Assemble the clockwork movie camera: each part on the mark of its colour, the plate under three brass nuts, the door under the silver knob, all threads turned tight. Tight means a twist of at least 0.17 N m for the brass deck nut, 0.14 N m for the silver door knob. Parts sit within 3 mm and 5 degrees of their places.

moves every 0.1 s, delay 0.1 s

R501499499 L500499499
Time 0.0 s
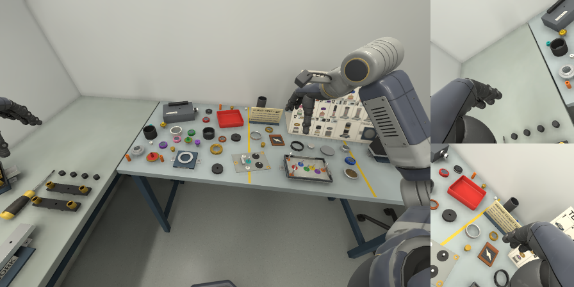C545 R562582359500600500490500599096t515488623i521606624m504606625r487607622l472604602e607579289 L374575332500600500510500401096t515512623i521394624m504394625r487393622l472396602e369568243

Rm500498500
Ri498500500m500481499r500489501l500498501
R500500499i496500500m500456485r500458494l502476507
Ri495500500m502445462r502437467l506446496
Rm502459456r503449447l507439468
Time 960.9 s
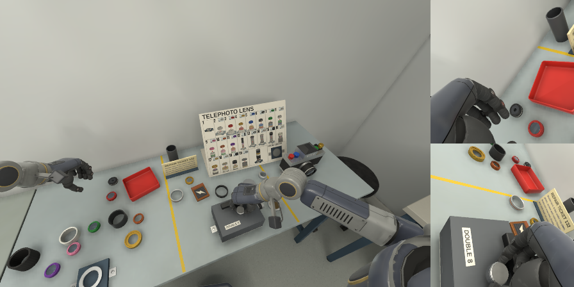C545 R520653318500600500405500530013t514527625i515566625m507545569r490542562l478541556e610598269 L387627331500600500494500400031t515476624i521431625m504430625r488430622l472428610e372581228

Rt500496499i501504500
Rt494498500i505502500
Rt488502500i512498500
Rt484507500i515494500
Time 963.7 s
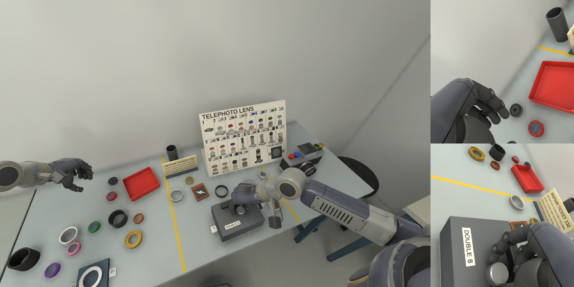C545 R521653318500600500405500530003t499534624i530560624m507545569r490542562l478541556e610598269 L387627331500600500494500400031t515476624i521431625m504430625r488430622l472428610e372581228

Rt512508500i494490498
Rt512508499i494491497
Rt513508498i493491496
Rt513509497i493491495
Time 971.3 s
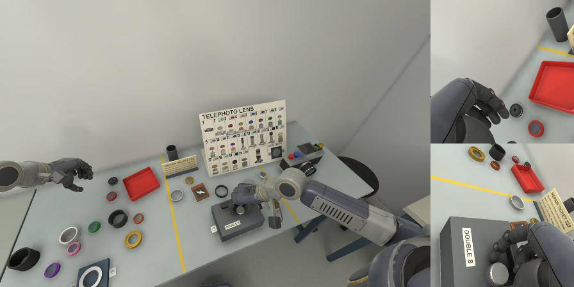C545 R520653317500600500405500530007t498532624i532562625m507545569r490542562l478541556e610598269 L387627331500600500494500400031t515476624i521431625m504430625r488430622l472428610e372581228

Rt510514499i492486497
Rt512509500i494490498
Ri494491497
Rt512509498i494491496
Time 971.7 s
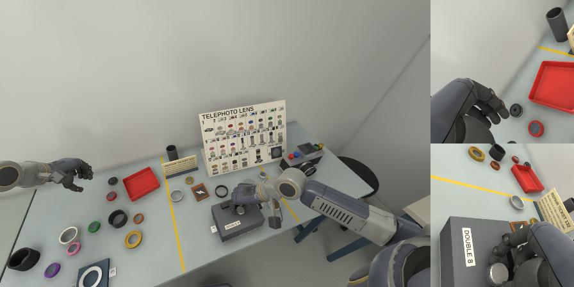C545 R520653318500600500405500530004t500533624i529560625m507545569r490542562l478541556e610598269 L387627331500600500494500400031t515476624i521431625m504430625r488430622l472428610e372581228

Rt513509498i494491496
Rt514510497i494491496
Rt514511497i494490496
Rt514512496i494489495
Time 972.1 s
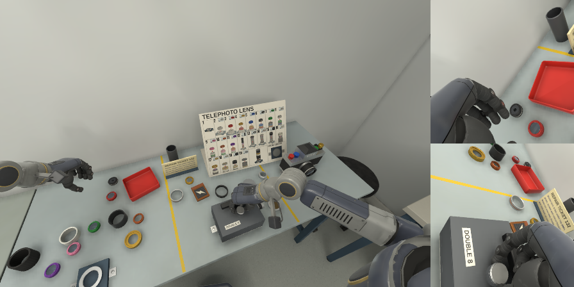C545 R520653318500600500405500530009t505530624i524563625m507545569r490542562l478541556e610598269 L387627331500600500494500400031t515476624i521431625m504430625r488430622l472428610e372581228

Rt513513496i494488496
hold
Rt506500500i496502500
Rt504497500i498504500
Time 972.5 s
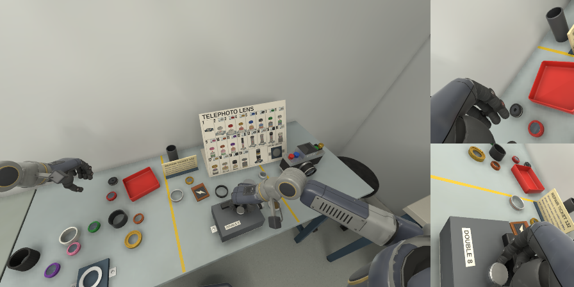C545 R520653317500600500404500530014t512527624i516566625m507545569r490542562l478541556e610598269 L387627331500600500494500400031t515476624i521431625m504430625r488430622l472428610e372581228

Rt503496500i499505500
Rt498498500i503504500
Rt490501500i509500500
Rt485505500i515496500
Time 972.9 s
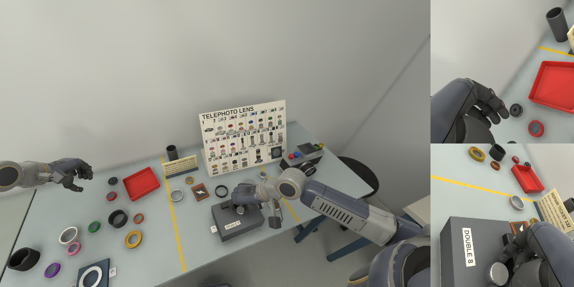C545 R520653317500600500405500530019t511524625i519570625m507545569r490542562l478541556e610598269 L387627331500600500494500400031t515476624i521431625m504430625r488430622l472428610e372581228

Rt485508500i514492500
Rt492509499i507492499
Rt502511499i498489498
Rt510513498i493487496
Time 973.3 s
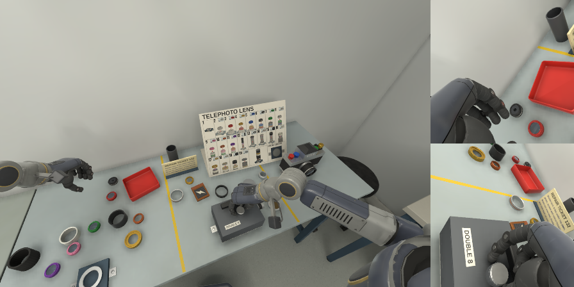C545 R520653318500600500405500530005t498533624i531561625m507545569r490542562l478541556e610598269 L387627331500600500494500400031t515476624i521431625m504430625r488430622l472428610e372581228

Rt511513498i493487496
Rt512508499i494490497
Rt513508499
Ri493491496
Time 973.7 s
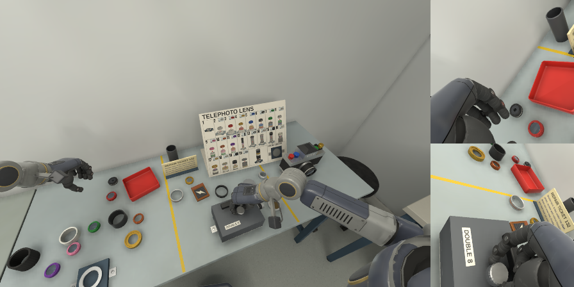C545 R520653318500600500405500530004t500533624i529560625m507545569r490542562l478541556e610598269 L387627331500600500494500400031t515476624i521431625m504430625r488430622l472428610e372581228

Rt514510498i493491496
Rt514511497i493490496
Rt515512496i494489496
Rt514513496i494488496
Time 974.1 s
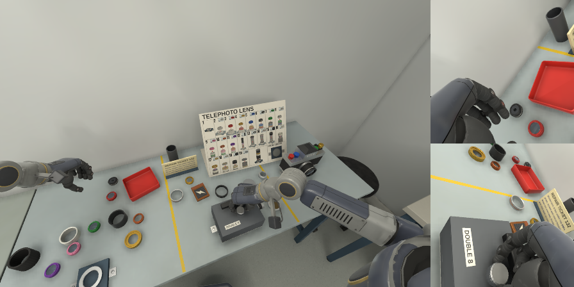C545 R520653317500600500405500530011t506529624i522564625m507545569r490542562l478541556e610598269 L387627331500600500494500400031t515476624i521431625m504430625r488430622l472428610e372581228

R501500499t513514496
hold
Rt504499500i498503500
Rt503496500i499505500
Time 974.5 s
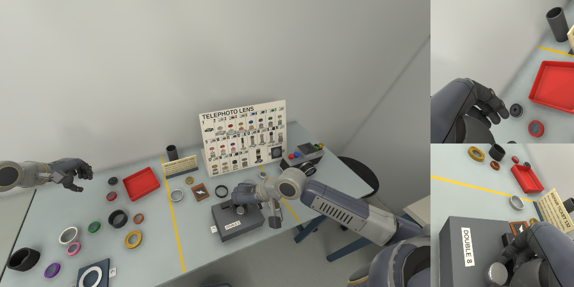C545 R520653318500600500405500530014t513526625i516566625m507545569r490542562l478541556e610598268 L387627331500600500494500400031t515476624i521431625m504430625r488430622l472428610e372581228

Rt500496500i501505500
Rt494499500i507502500
Rt487503500i513497500
Rt484507500i514493500
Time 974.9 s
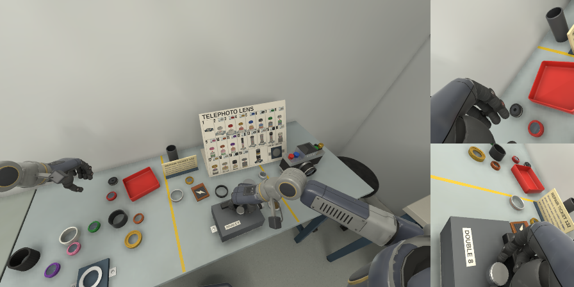C545 R520653317500600500405500530019t511524625i520570625m507545569r490542562l478541556e610598269 L387627331500600501494501400031t515476624i521431625m504430625r488430622l472428610e372581228

Rt489509499i510492499
Rt498510499i502491499
Rt507513499i495488497
Rt511513498i492486496
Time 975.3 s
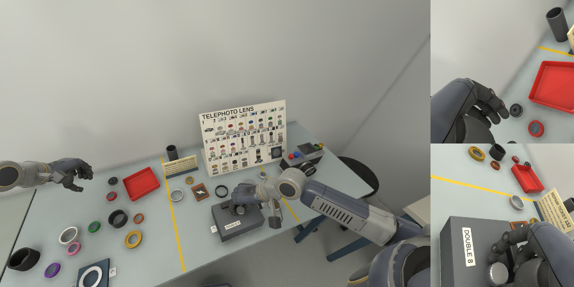C545 R520653318500600500405500530004t499534624i530560625m507545569r490542562l478541556e610598269 L387627331500600500494500400031t515476624i521431625m504430625r488430622l472428610e372581228

Rt512509500i494490497
Rt512508499i494491497
Rt513508499
Rt513509498i493491496
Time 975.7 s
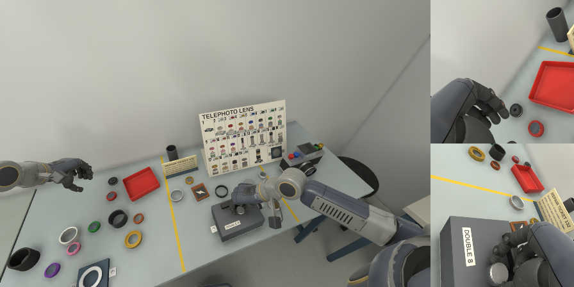C545 R520653318500600500405500530006t501532624i528561625m507545569r490542562l478541556e610598269 L387627331500600500494500400031t515476624i521431625m504430625r488430622l472428610e372581228

Rt514510497i493491496
Rt514511496i493490495
Rt514512496i494489496
Ri495488496
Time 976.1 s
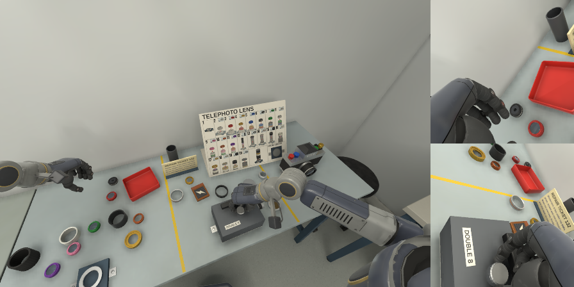C545 R520653317500600500404500530012t508528624i520565625m507545569r490542562l478541556e610598269 L387627331500600500494500400031t515476624i521431625m504430625r488430622l472428610e372581228

Rt511514496
Rt506513497i499489497
Rt504505499i499497499
R501500499500501500500t503497500i499504500
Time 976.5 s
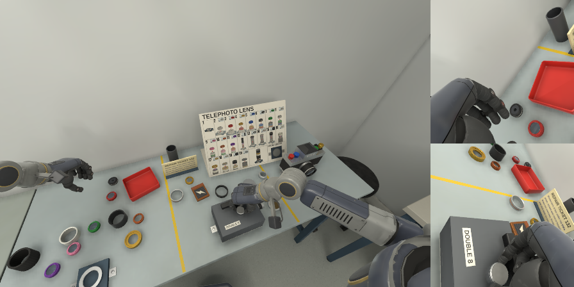C545 R520653317500600500404500530013t512527624i516566625m507545569r490542562l478541556e610598269 L387627331500600500494500400031t515476624i521431625m504430625r488430622l472428610e372581228

Rt503496500i499505500
hold
hold
hold
Ri500500501
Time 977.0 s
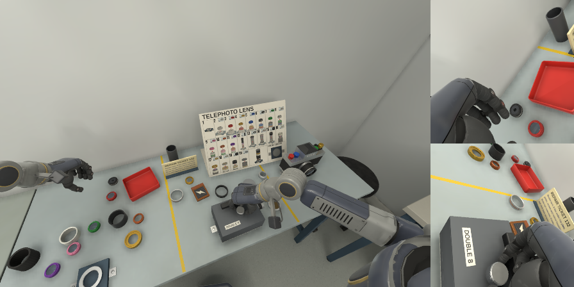C545 R520653318500600500405500530019t515523624i515569625m507545569r490542562l478541556e610598269 L387627331500600500494500400031t515476624i521431625m504430625r488430622l472428610e372581228

Ri500501500m500500501
Rt500499500m500499504r500498504l500499503
Rl501498503
Rt500505500i500496500m500499504r500499504l501499503
Ri500497500
Ri500496500l500500501
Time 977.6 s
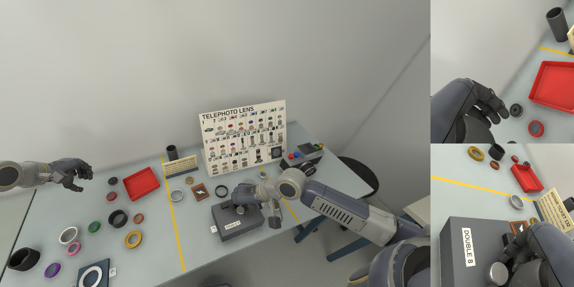C545 R520653318500600500405500530016t515525624i515569625m507544574r490540566l479539559e610598268 L387627331500600500494500400031t515476624i521431625m504430625r488430622l472428610e372581228

Rt500499500i500496500
Rt500503500i500498500
Rt501508498i501494498m500500498r500500498l500500499
Rt501513497i501490497m500500497r500500497l501500497
Rt501514496i501489497m500500497
Ri502488497m500500497r500500497l501501497
Rm500500497r500500497l501500497
